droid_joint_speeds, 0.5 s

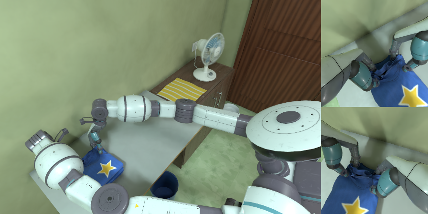R joints 115 0 -67 48 75 -88 64, 882 202 77, -52 39 -76, 80 -10 -59, 22, tips 21 38 153, 30 80 154, 5 81 154. L joints 126 29 -96 38 110 -89 0, 912 310 73, -63 -12 -77, -76 27 59, 19, tips 21 -36 153, 30 -76 156, 6 -75 153. Torso joints 326. Camera 267 518 970, 40 -61 -69, -84 -54 0

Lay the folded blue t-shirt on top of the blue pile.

[0.00, 0.02, -0.01, 0.06, -0.03, 0.03, 0.02, 0.68, 0.001, 0.001, -0.001, -0.001, -0.001, -0.001, 0.000, 0.004, 0.000, 0.01, 0.02, 0.02, 0.04, -0.01, 0.04, 0.00, 0.64, -0.001, 0.000, 0.000, 0.000, -0.003, -0.001, 0.005, -0.020, 0.000, 0.000]
